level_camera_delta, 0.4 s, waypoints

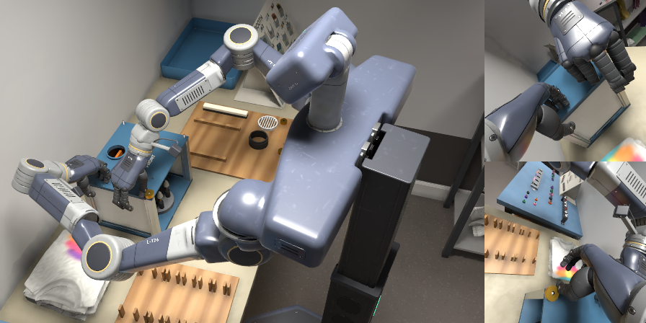R -281 1040 865, 1 100 0, -64 0 -77, 30, tips 15 27 124, 23 72 125, 6 72 125, -10 40 66, -21 39 60. L -392 1049 920, 11 97 19, -53 22 -82, 35, tips 15 -22 124, 21 -72 125, 4 -72 125, -12 -72 121, -27 -73 109. Base. Camera 2055, 0 72 69, 100 0 0

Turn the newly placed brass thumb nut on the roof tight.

R513500519500500500506t498493501i500500500m500500500r500500500l500500500 L500508499498500500499t500500500i500501500m500501502r500500500l500500500 B500500500
